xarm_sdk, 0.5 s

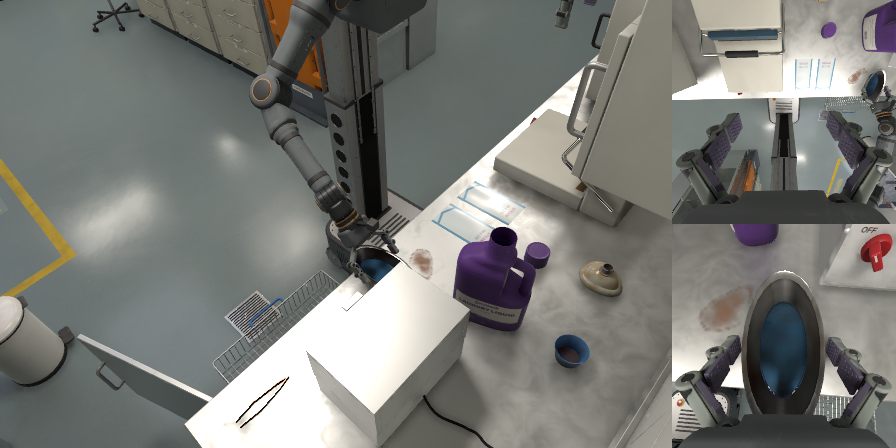R 485 -513 912, 66 5 -75, 7 -100 0, 106. L 609 -18 1403, -1 0 -100, 0 -100 0, 106. Camera 1003 -1028 1926, -53 40 -75, 70 71 -11
right.set_servo_cartesian([485.1, -512.6, 912.0, -179.9, -41.7, 3.8])
right.set_gripper_position(850)
left.set_servo_cartesian([608.8, -18.4, 1403.1, -179.8, 0.3, 0.0])
left.set_gripper_position(850)

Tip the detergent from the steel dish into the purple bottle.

right.set_servo_cartesian([492.7, -511.4, 908.9, -179.9, -41.8, 3.7])
left.set_servo_cartesian([608.3, -18.7, 1403.2, -179.8, 0.3, 0.0])
